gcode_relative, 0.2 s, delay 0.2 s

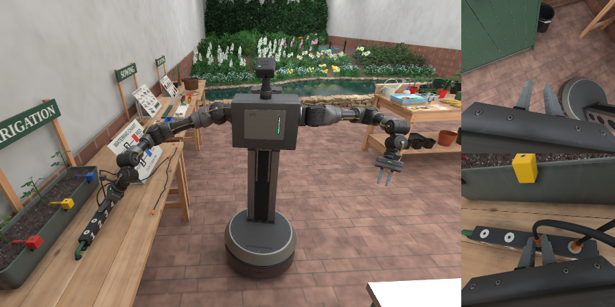R 547 -761 65, 37 -64 -68, -86 -51 1, 13. L 259 597 115, 51 -26 -82, -46 -89 0, 24. Base. Camera 1316 23 831, -86 -15 -48, -16 99 -3

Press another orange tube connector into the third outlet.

T1 G91 G1 X0.0 Y0.0 Z0.0 A0.1 B0.0 C-0.2 S0.4
